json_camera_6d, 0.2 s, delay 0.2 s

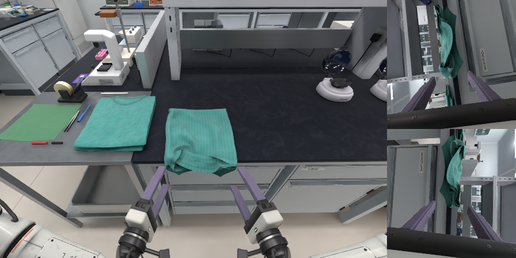R 149 171 561, -25 -60 76, 10 -80 -60, 89. L -101 169 561, 26 -60 76, 1 79 62, 89. Base. Head 0 45. Camera 1374, 0 -71 -70
{"right": {"position": [0.149, 0.171, 0.561], "rotation": [-0.964, 0.070, -0.258, 0.102, -0.796, -0.596], "gripper": 0.089}, "left": {"position": [-0.101, 0.169, 0.561], "rotation": [0.967, 0.153, -0.205, 0.007, 0.785, 0.619], "gripper": 0.089}, "base": [0.000, 0.000, 0.000], "head": [0.002, 0.782]}

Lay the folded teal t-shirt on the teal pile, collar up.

{"right": {"position": [0.149, 0.175, 0.564], "rotation": [-0.968, 0.170, -0.185, 0.000, -0.735, -0.678], "gripper": 0.089}, "left": {"position": [-0.099, 0.173, 0.566], "rotation": [0.964, 0.176, -0.199, 0.006, 0.735, 0.678], "gripper": 0.089}, "base": [0.000, 0.000, 0.000], "head": [0.002, 0.782]}
